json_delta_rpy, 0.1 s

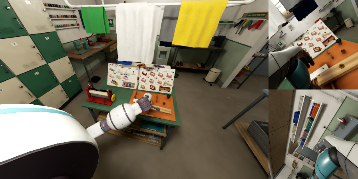R 396 -562 411, 91 39 15, 39 -92 3, 119, tips 21 -14 152, 30 130 154, 6 130 155. L 654 303 132, 26 17 -95, -88 -37 -31, 72, tips 21 -12 154, 30 -104 155, 5 -105 155. Base. Head 37 39. Camera 134 52 749, 62 47 -63, 61 -79 0

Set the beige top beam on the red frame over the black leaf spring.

{"left": {"position": {"x": 14.5, "y": -17.7, "z": -6.2}, "rotation": {"roll": -0.7, "pitch": 2.2, "yaw": 0.0}, "grip": 0.61}}
